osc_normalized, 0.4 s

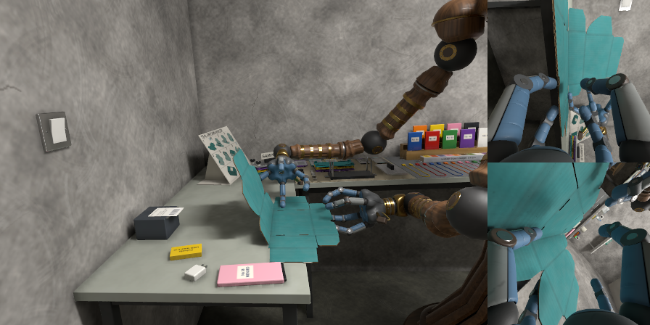R 722 -120 889, 1 95 -30, -2 30 95, 148, tips 0 -80 179, 87 0 179, 0 87 179, -88 0 179. L 557 -42 817, 100 0 -7, 5 71 71, 69, tips 0 44 179, 45 0 179, 0 -44 179, -45 0 179. Base. Camera 701 992 1236, 14 -97 -21, -99 -13 -8

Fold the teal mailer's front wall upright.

[0.000, 0.000, 0.000, 0.000, 0.000, 0.000, -0.91, 0.000, -0.045, -0.018, 0.000, 0.000, 0.000, 0.000, 0.000, 0.000, 0.000, 0.000, 0.000, 0.001, -0.003, 0.055, -0.008, 0.024, 0.000, 0.29, 0.000, 0.000, 0.000, 0.000, 0.000, 0.000, 0.000, 0.000, 0.000, 0.000, 0.000, 0.000, 0.000, 0.000, 0.000]
